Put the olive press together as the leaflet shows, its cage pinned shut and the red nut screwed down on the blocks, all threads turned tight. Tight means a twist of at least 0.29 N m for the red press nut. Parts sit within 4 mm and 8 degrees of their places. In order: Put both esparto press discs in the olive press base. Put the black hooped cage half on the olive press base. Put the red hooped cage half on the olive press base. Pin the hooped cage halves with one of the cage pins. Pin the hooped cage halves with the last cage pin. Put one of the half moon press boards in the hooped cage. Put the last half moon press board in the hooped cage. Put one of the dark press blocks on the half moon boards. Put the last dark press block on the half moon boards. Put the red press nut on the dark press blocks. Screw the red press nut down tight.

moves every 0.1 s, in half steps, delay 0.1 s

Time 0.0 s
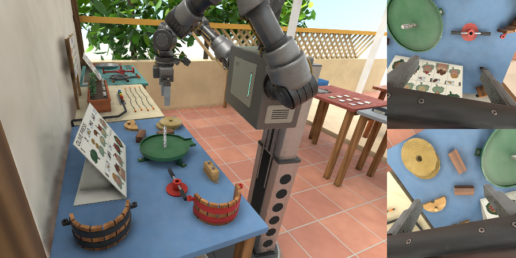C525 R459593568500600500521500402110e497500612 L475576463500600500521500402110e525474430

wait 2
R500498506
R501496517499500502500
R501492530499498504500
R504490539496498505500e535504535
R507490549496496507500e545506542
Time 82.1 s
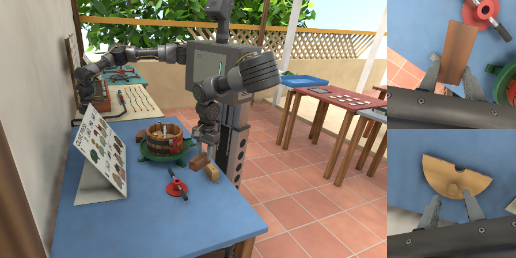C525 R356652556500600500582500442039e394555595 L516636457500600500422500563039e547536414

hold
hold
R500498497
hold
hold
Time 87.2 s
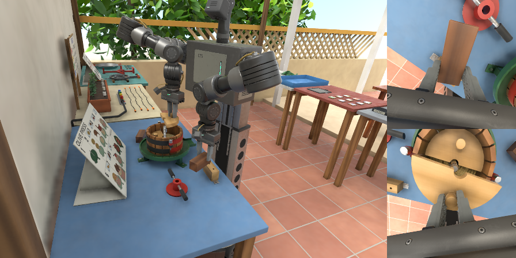C525 R480615511500600501420500560019e429520532 L517636456500600500422500563039e547536414

Re501502499
hold
R500498503
R503502500
R501522501501500501500
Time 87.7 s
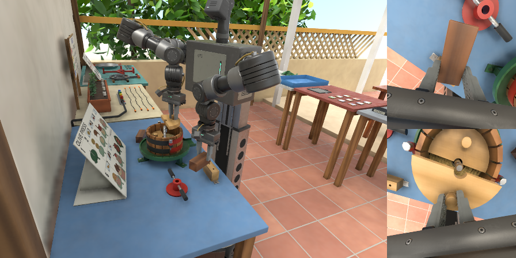C525 R480616512501600500419501559019e429521532 L516636457500600500422500563039e547536414

R500546503
R500562503500500503500
R500566500
R500564500
R500558500
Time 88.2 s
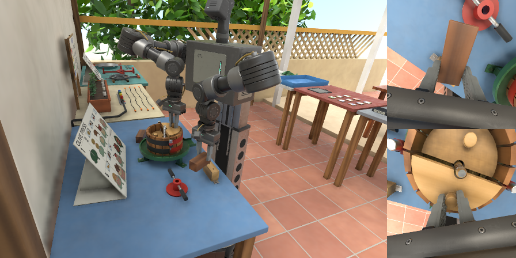C525 R480630512499600500419499559019e430533527 L516636456500600500422500563039e547536414

R501546501
R500536500
R500520500
hold
hold
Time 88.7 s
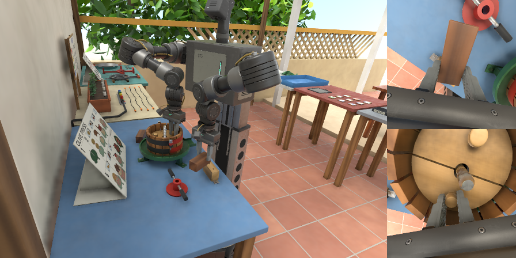C525 R480638512499600500419499559019e430540526 L516636456500600500422500563039e547536414

hold
R500500503500500500512
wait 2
R500500500
R500496500
R500474500
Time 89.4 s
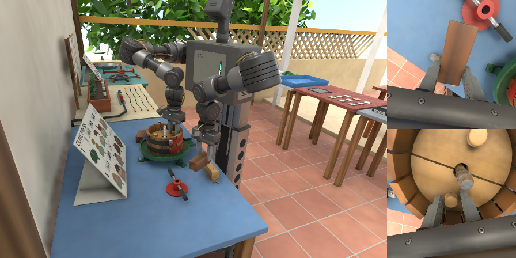C525 R480638512499600500419499559031e430540526 L516636457500600500422500563039e547536414

R499450501 L499494501
R493430504 L497472505500502500500
R484426512e483428532 L489448515500504500500
R459432529 L474432534500510500500
R431444546 L458430551499518499500
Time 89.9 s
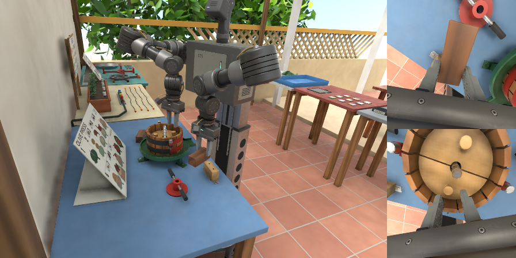C525 R478624513499600500419499559031e428529529 L515629458500600500424499564039e547532415

R409456557 L442438568499522499500
R403466560500500497500 L434452576500524500500e416450559
R403476560 L430468581500526500500
R405484559 L433480581500528500500
R406492560e447498617 L433492584500526500500
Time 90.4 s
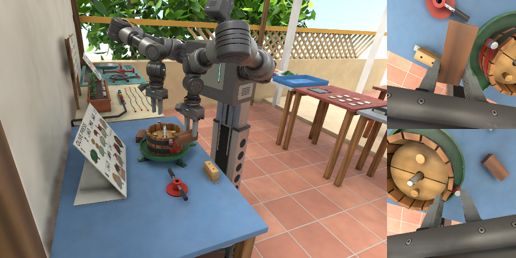C525 R453614528501600500419501559031e407520560 L498617478500600499441501580039e523518431

R406498560e457502617 L432500583501526501500
R403504560 L432508583501526501500
R403508560 L433512578501526501500
R405512558 L442514568500522500500
R405516558 L456514553500516500500
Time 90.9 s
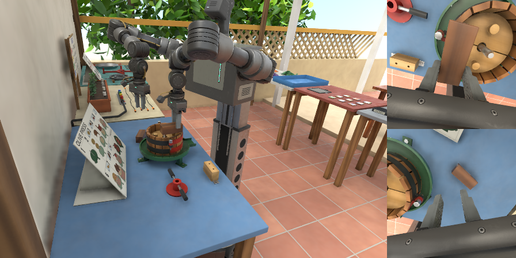C525 R431615542501600500419501559031e399523585 L483618496500600500458500591039e507520445

R406520557 L476508530
R411520556e498526588
R424518547e502516571 L501498499501502501500
R441514536500500503500
R468508518
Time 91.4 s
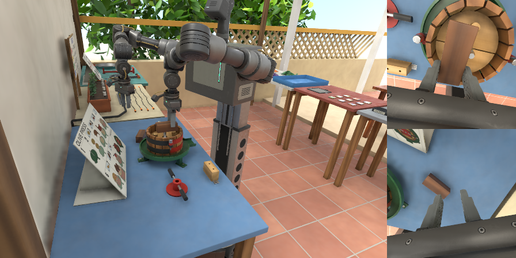C525 R409620556501600500419501559031e397530610 L478620502500600500463500593039e501522452

R487502506
L500500500
hold
hold
R503500500
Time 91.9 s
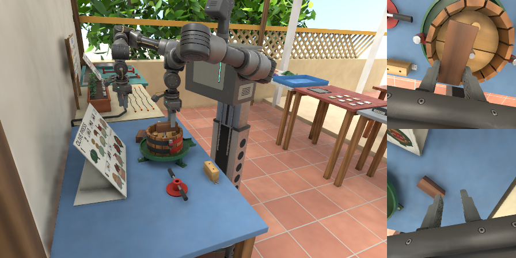C525 R407621557500600500419500559031e397531613 L478620502500600500464500593039e501522452

R504504499500498500528 L500502500
R519526491500486500500 L501520499499498501500e494508505
R538550482500472500500 L501538499497498503500
R555572475500458500500 L501548499
R562584471500450500500 L500544497
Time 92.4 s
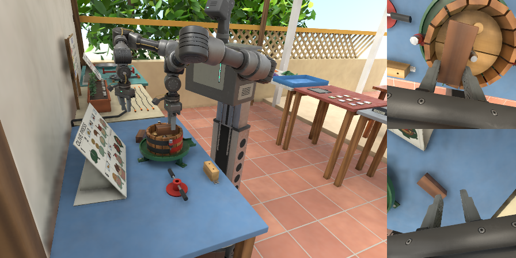C525 R412627555500600500412500548031e396533610 L479625502499600499463501593039e500524453

R568590471500448500500 L500538497
R568588471500450500500 L500530500
R561576475500456500500e501556426 L501518501
R546562480500464500500e503546441
R528534489499478501500e503528468
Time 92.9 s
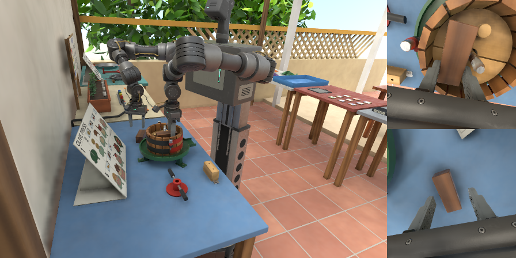C525 R427649548500600500400500508059e394548590 L478632501499600499463501593039e498531453

R510512496e500512492
R501500501499500499500e500496503
Re498494504
R500500500
hold
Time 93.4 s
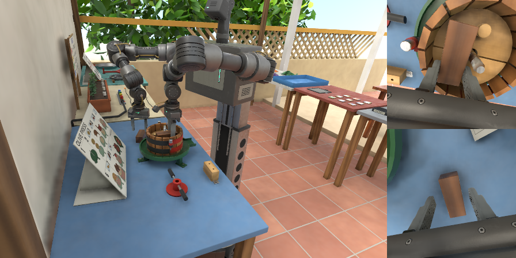C525 R430652547500600500400500502059e395551586 L478632501499600499463501593039e498531453

L500500500
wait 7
L500500500500500500511
hold
hold
hold
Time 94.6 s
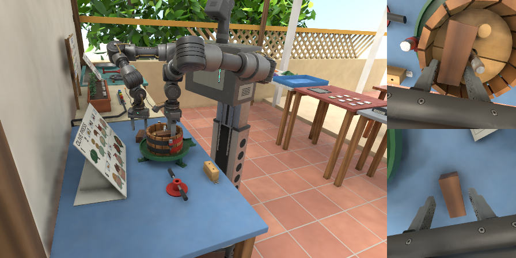C525 R430652547500600500400500502059e395551586 L478632501499600499463501593050e498531453

R500504500 L500494500
R501524499 L503472500
R502542496 L502450493500496500500
R501550499500498500500 L496442466500482500500
R501542499 L492448434501468499500
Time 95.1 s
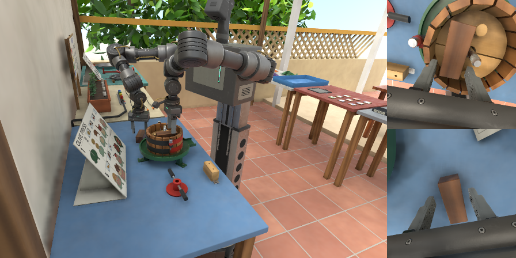C525 R430659547500600500400500502059e395557585 L478624499499600499459501591050e501525451

R501526499 L490470405501454499500
L490494390501448499500
L496518385501442499500
L506530390500440500500e556524436
R499500501 L517542396499440501500
